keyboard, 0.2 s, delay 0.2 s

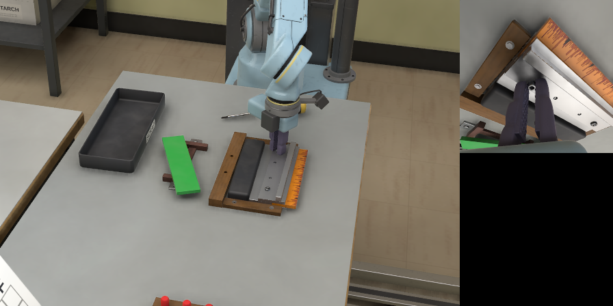R 122 871 1270, 0 100 -1, 67 -1 -74, 9. Camera 903, 1 57 82, 100 -3 0

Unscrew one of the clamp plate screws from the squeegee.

> w2 q25 x1
